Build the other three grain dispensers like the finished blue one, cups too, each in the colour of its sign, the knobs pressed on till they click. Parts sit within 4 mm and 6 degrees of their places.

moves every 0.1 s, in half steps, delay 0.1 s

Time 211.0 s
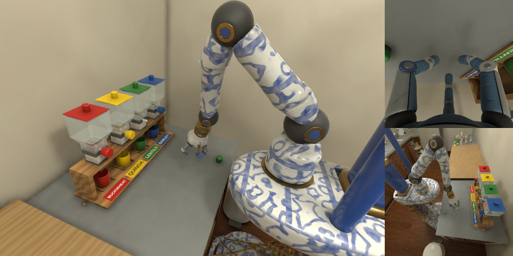C530 R509636432484592536411471535043t500470647i526515646m475515647e523503380

R568498506473496475500
R569496505473496481500
R572496505473498485500t500499500i501501500m498501500
R569500505477500493500
R562504502480500500500
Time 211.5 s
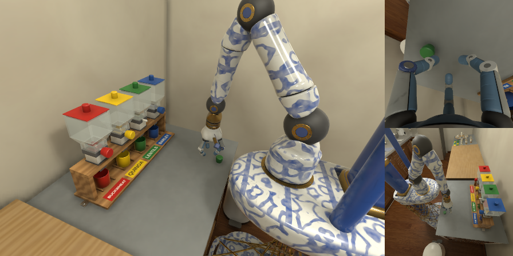C530 R530636432503599512406499535044t500470647i526515646m474515647e543496405

R547506502485500504500
R530506502491500507500
R514504502495500506500
hold
hold
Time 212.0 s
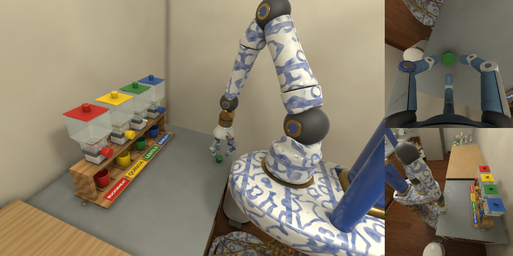C530 R541637432500600500406500535046t500469647i527516646m473516647e558496417

hold
R499508498
R500518497498500501500
R500526497
R500528500t500503500i498499500m503499500
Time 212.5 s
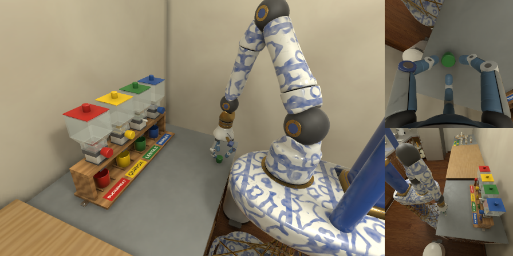C530 R541639432499600500406500535046t500469647i527516646m473516647e557497419

R500522500t500509500i493496500m507496500
R500514500t500512500i490494500m510494500
Rt500501500i498498500m502498500
R500502500t500510496i488493494m513492494
Rt500521489i474485484m526485484
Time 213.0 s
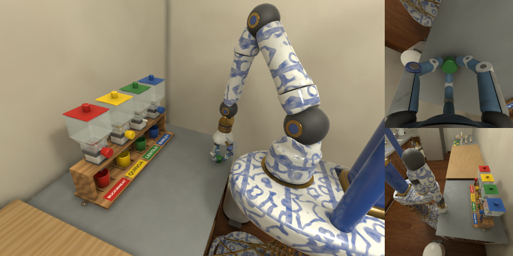C530 R541644432499600499406499535031t500477647i521512647m479512647e553501422

Rt500531482i464480473m536479472
hold
R500498500
R500488500t500528483
R498478501m536480473
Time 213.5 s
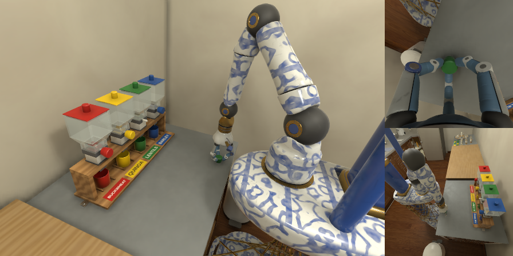C530 R541644432499600499406500535027t500480645i519511645m481511646e553502422

R489468509
R478458517502500503500
R462454527509500511500
R454454533512500519500
R452458532514500525500
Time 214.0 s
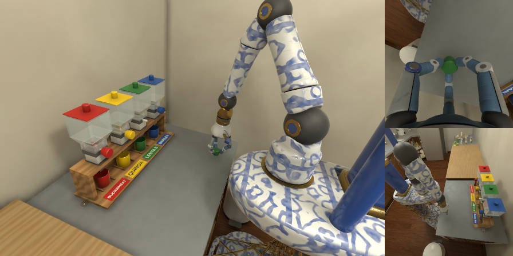C530 R536635436496600503406495535027t500480645i519511645m481511646e559495417

R455464530515500529500
R456468524516500531500
R456468524514502532500
R455468520514502532500
R455468520514502532500
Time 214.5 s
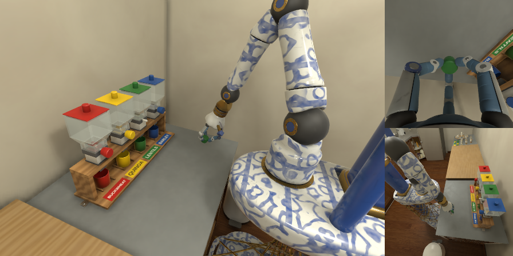C530 R522624444470594516412466533027t500480645i519511645m481511646e567491414

R452468517514502532500
R451470515514502535500
R450470511514500535500
R451470508514500535500
R450472504514500537500
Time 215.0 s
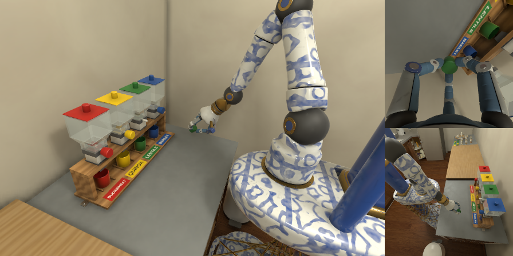C530 R508615449444577529427437527027t500480645i519511645m481511646e570491416

R449474499514500537500
R448476495514500537500
R446476489515498539500
R445480482513498540500
R447484478512498539500
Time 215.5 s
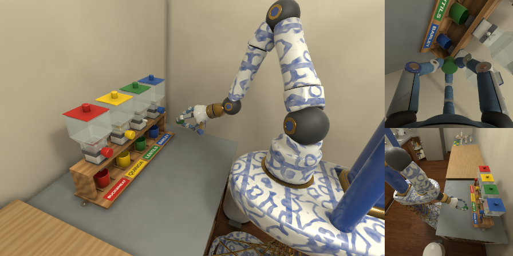C530 R492607449421549538454413517027t500480645i519511645m481511646e567498424

R448488472514496537500
R447492468514494537500
R445500464511494537500t500527484i465481474m536481472
R442506464510494533500
R444514470508494524500
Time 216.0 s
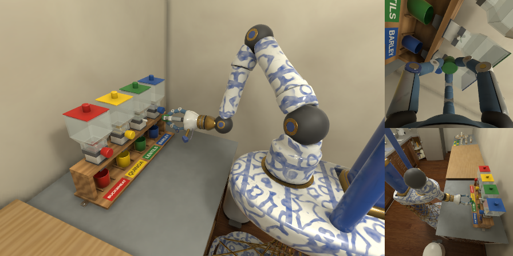C530 R477603441409514539487401505027t500480645i519511645m481511646e556518438

R447518478505494516500
R460514488503496508500
R475510497502496503500
R487506500
hold
